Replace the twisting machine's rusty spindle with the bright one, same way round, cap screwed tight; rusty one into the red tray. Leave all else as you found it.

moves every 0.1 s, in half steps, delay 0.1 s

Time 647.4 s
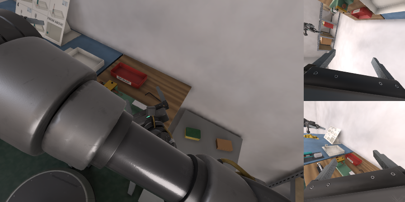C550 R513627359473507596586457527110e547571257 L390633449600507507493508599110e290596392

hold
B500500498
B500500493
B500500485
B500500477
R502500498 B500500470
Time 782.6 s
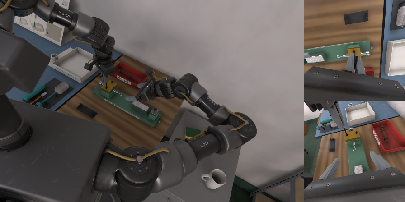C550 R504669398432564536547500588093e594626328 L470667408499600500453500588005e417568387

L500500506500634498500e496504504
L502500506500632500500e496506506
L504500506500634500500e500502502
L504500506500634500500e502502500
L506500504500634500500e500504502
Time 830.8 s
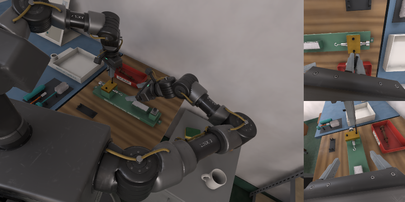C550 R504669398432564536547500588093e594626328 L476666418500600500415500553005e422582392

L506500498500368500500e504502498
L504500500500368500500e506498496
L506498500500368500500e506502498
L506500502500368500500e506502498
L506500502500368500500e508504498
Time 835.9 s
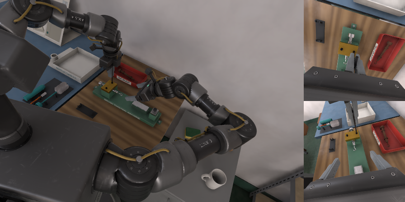C550 R504669398433564536547500588093e594626328 L475668421499600500547500588005e423576388

L504500500500536498500
L504500500498538500500e502506502
L504500500498538498500
L504500500500536498500
L504500500500536498500e496504504
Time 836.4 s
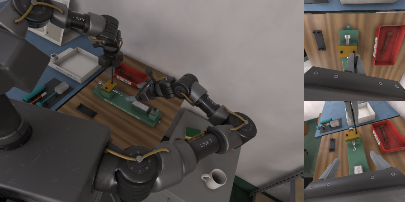C550 R504670398432564536547500588093e594626328 L476668421500600500571500570005e424577388

L504500500500536498500
L504500500500536500500
L504500500500536500500
L502500500500528500500
L502500498500520498500
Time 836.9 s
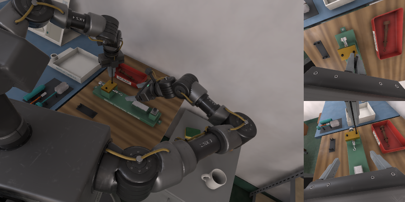C550 R504669398432564536547500588093e594626328 L476668421499600500588500548005e424576388

L502500498500514498500
L502500498500514498500
L502500498500514500500
L500500500500500500500
L500500500500494500500
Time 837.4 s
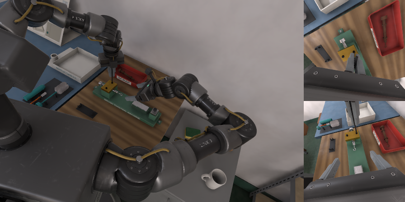C550 R504670398432564536547500588093e594626328 L476668421500600501592500540005e424576388

hold
hold
hold
L500500500500492500500
L500498498500484500500
L500496498500482500500
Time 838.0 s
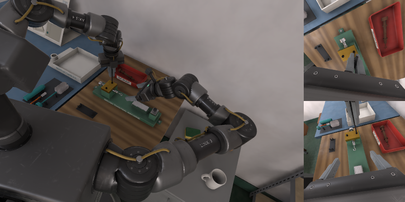C550 R504670398432564536547500588093e594626328 L476668421500600501589500545005e424576388

R498498500500500500460 L500494498500486498500
R496486502500500502460 L500490500500492498500
R490472506502500504460 L500488500
R480444511504500506460 L500482500500498500500
R468422517506500508460 L500476498498494498500
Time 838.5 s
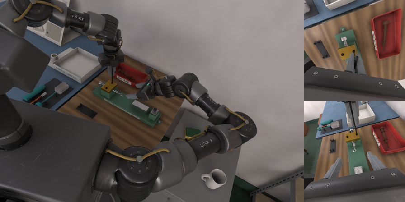C550 R503666399432563537547500588062e594625329 L476666421500600501585499552005e423575388

R459400523506500510465 L500472496492482492500
R455400525506500512500 L498472494485466482500
R457416525506500510500 L500476490473442471500
R461442521504500508500 L502480486463424465500
R472470515 L502484484451412463500
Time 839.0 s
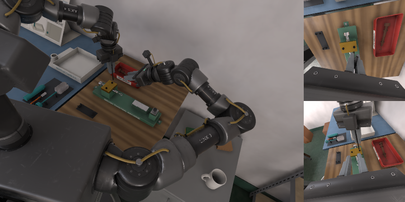C550 R494646404427556539547500588020e590619337 L477660419514599491568497573005e410577394

R484490510 L503484482443410464500
R494500504 L503482482433410466500
R498502502 L505478482423412470500
L502478484415418474500
L500478484409426479500
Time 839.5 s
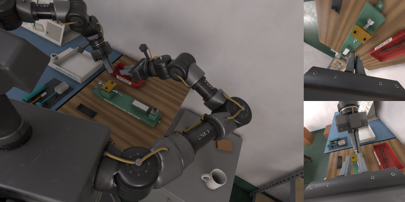C550 R491643406426555540547500588020e588618339 L478656415553579469506533594005e382599405

L500478486402434483500
L498476486400442485500
L498478488406454487500
L498480490416464490500
L500486492436476492500
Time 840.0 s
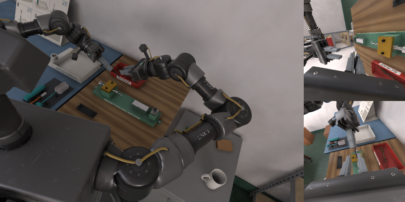C550 R491644406426555540547500588020e588618339 L477650412580541455477589539005e367627405

L500490494456484495500
L500494496478492495500
L500498498492498498500
hold
hold
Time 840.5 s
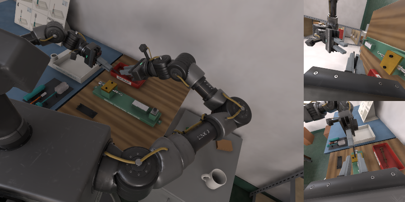C550 R491643406426555540547500588020e588618339 L477649412585526454477597512005e365635403

hold
hold
hold
L502500498
hold
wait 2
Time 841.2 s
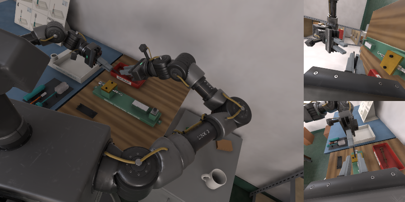C550 R491644406426555540547500588020e588618339 L477649411585526454477597513005e365635403

R496502502
R490508504502500500500
R480516509
R472522513502500498500
R468524517
R470522515
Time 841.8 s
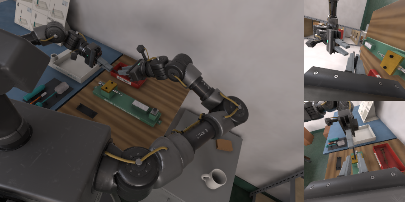C550 R487646408426555540547499588020e585621343 L477649411585526454477597513005e365635403

R478516511
R486510508
hold
hold
hold
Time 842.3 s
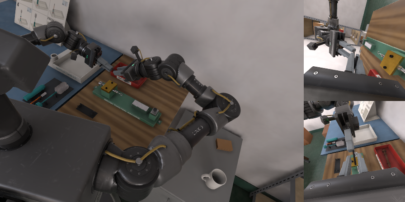C550 R483650410427555540547499588020e583622346 L477649411585526454477597513005e365635403

R500500500500500500480
hold
hold
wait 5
L500500500500500500517
hold
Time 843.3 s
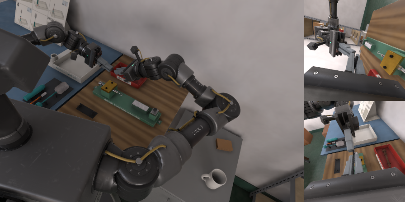C550 R483650410426555540547499588005e583622346 L477649411585526454477597513005e365635403

hold
hold
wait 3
L498498500
L496498502
L490496504
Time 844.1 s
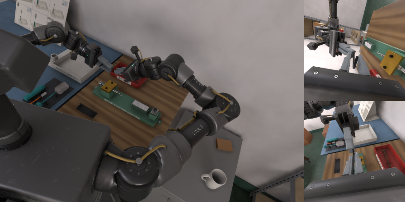C550 R483650410427555540547499588005e583622346 L477649411585526454477597512022e365635403

L480494509
L466490517
R506502500500502500500 L451484525500500500540
R518506503498502498500 L437480532500500500540
R540514503496504496500 L427472538500500500540
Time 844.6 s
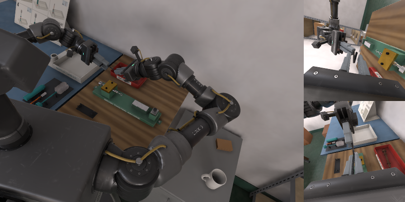C550 R484650410427555541548499588005e583622345 L470647415585526454477597512030e360632403

R566524506494506494500 L419468544500500500540
R592538509494510492500 L419466542500500500540
R614550513492512488500 L425468538500500500540
R626562514490514486500 L441472530500502500530
R628566514488514486500 L457480523
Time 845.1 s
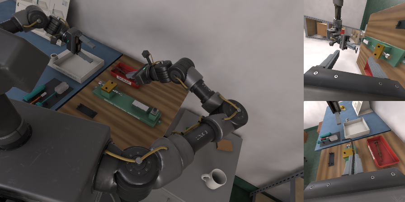C550 R503658412433561542554500584005e590623336 L452639425585526455478597512102e352622401

R630576514488514486500 L476488513
R630580514490514486500 L490494506
R620586511492514488500
R604582511494514490500
R578576508494510492500
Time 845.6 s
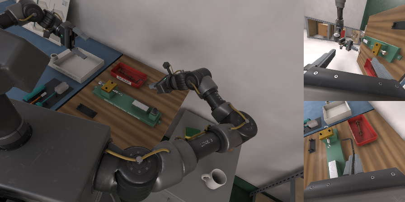C550 R532676415445571544562501578005e595627327 L447637427585526454478597513110e351619401

R552562505496506494500
R526546503498504496500e500508498
R510530500
R502514500
hold
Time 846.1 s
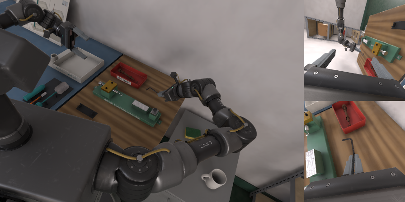C550 R542688416449574544566500575005e595629326 L447637427585526454478597513110e351619401

hold
hold
R500506500
R500514502
R498526502500498500500
R498532502
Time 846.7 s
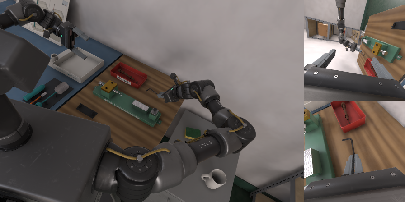C550 R541691416449574544566500575005e594630327 L448637427585526454478597513110e351619401

R500534500
R500530500
R500520500
R500514500
hold
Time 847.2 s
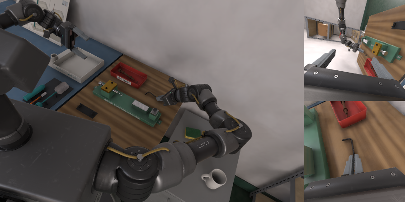C550 R541697416449574544565500576005e594633327 L448637427585526454478597513110e351619401

hold
hold
R500498498500500500515
hold
hold
hold
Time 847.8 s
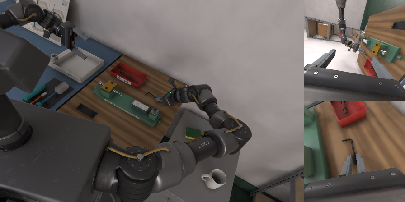C550 R541697416449574544565500576020e594633327 L448637427585526454478597513110e351619401

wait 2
R500498500
R500492500
R500480500
R500462500
R498442498500500500540
R496420490
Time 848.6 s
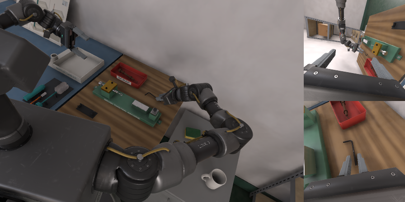C550 R541693416449574544565500576020e594630327 L448637427585526454478597513110e351619401

R495402480500500498540
R491390462500500498540
R490386446500500500540
R488396436498500500540
R488410436498498500528
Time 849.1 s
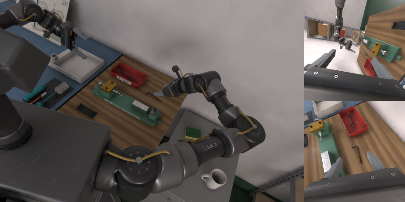C550 R540669409450574544566499575090e599620320 L447637427585526454478597513110e351619401

R489436448
R493458464
R497482482
R498492494500500502500
hold
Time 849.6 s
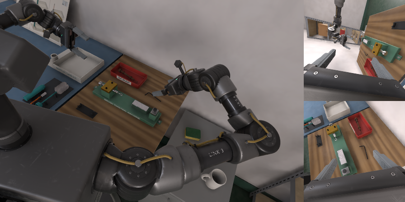C550 R538657399450575544565500576110e600616315 L448637427585526454478597513110e351619401

hold
hold
hold
hold
hold
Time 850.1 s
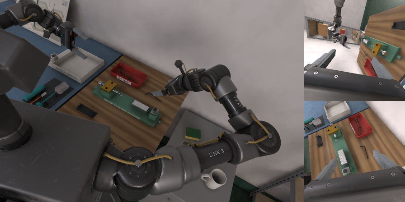C550 R538657399449574544565500576110e600616315 L448637427585526454478597513110e351619401

hold
hold
hold
hold
hold
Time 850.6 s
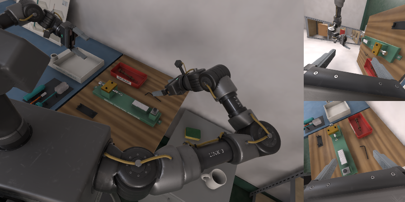C550 R538657399449574544565500576110e600616315 L448637427585526454478597513110e351619401

done
